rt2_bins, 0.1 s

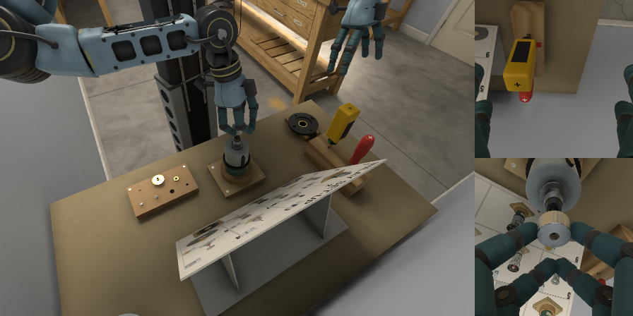R 353 -127 1038, 27 11 -96, -36 93 0, 23, tips 19 -19 131, 19 20 131, -19 7 131, -19 -4 131. L 426 184 1122, 30 -5 -95, 15 99 0, 112, tips 19 66 131, 19 -66 131, -19 -66 131, -19 66 131. Base. Camera 631 -408 1442, -43 42 -80, 67 74 2

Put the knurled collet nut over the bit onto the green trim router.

0 128 128 126 128 128 128 237 128 128 128 128 128 128 128 128 128 128 128 128 128 128 128 128 128 128 0 128 128 128 128 128 128 128 128 128 128 128 128 128 128 128
